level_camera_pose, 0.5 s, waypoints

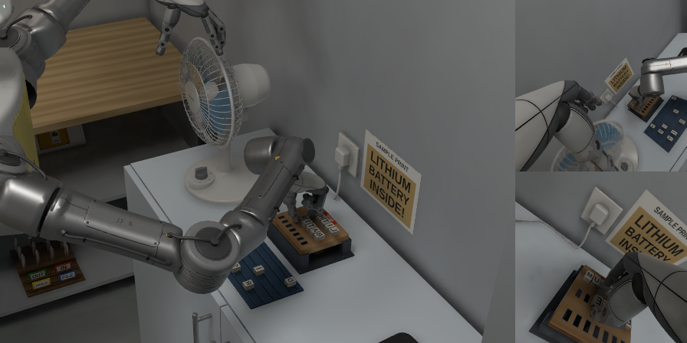R 116 1118 1486, 0 100 1, 89 0 45, 10, tips 15 32 134, 17 66 135, 7 49 68, -11 47 60. L -136 742 1562, 0 100 0, -99 0 -16, 104, tips 9 10 133, 25 -112 135, 6 -113 135, -11 -113 131. Base. Camera 1990, 0 56 83, 100 -1 0
R529780621500600501589500545010t500500500i500500500m500500500r500500500 L466686641500600500401500484104t500500500i500500500m500500500r500500500 B500500500

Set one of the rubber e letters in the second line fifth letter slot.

R529779621500600500589500545017t499496500i499507500
